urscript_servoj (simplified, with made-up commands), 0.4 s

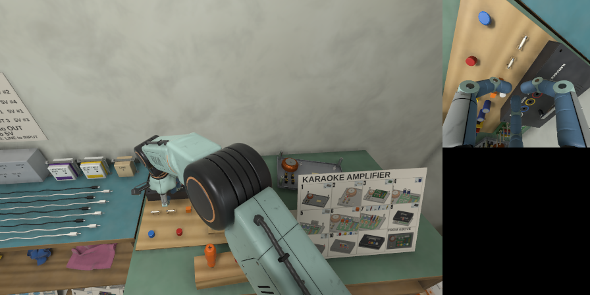R joints -37 54 64 -11 51 40, 541 394 111, 15 0 -99, 99 6 15, 17, tips 0 -17 132, 14 9 132, -15 8 132. Torso joints 301. Base. Camera 55 209 762, 75 -1 -66, -2 -100 0
servoj([-0.6525, 0.9383, 1.1123, -0.1990, 0.8941, 0.6991])
rq_move(224)
set_thumb([0.000, -0.017, 0.132])
set_index([0.014, 0.009, 0.132])
set_middle([-0.015, 0.008, 0.132])
set_torso([0.301])
set_base([0.000, 0.000, 0.0000])

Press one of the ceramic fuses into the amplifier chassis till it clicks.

servoj([-0.6483, 1.0198, 1.1200, -0.2147, 0.8041, 0.7181])
rq_move(223)
set_index([0.014, 0.009, 0.133])
set_middle([-0.015, 0.008, 0.133])
set_base([0.000, 0.000, 0.0001])
